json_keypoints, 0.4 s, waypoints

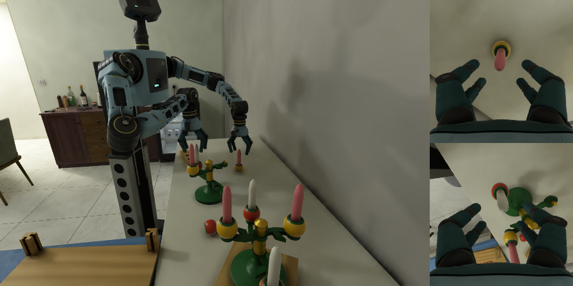R 316 -143 195, 7 -2 -100, 100 -3 7, 68, tips 18 -41 131, 19 44 131, -19 36 132, -19 -36 132. L 498 57 112, 3 -2 -100, -95 29 -3, 68, tips 19 41 131, 19 -44 131, -19 -36 132, -19 36 132. Base. Camera 584 -953 532, -20 92 -35, 98 20 -2
{"right": {"points": [307.1, -141.2, 315.0, 271.7, -142.1, 192.1, 359.6, -144.5, 198.4], "thumb": [18.0, -40.7, 131.0], "index": [18.6, 43.6, 131.4], "middle": [-18.6, 36.4, 132.1], "ring": [-18.6, -36.5, 131.9]}, "left": {"points": [494.2, 59.2, 232.3, 455.7, 69.7, 110.9, 539.7, 43.8, 113.8], "thumb": [18.7, 40.6, 131.0], "index": [18.6, -43.6, 131.2], "middle": [-18.6, -36.5, 132.1], "ring": [-18.6, 36.4, 132.1]}, "base": [0.0, 0.0, 0.000]}

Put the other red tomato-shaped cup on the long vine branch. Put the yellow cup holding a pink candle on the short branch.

{"right": {"points": [335.6, -165.7, 369.4, 298.4, -149.1, 246.8, 392.4, -164.8, 253.5], "thumb": [19.0, -45.7, 131.0], "index": [18.6, 45.6, 131.4], "middle": [-18.6, 45.9, 131.5], "ring": [-18.6, -45.9, 131.2]}, "left": {"points": [498.2, 55.6, 256.4, 452.4, 57.1, 136.4, 544.1, 55.4, 136.4], "thumb": [18.7, 43.2, 130.3], "index": [18.6, -44.4, 131.3], "middle": [-18.6, -44.0, 131.4], "ring": [-18.6, 43.9, 131.3]}}
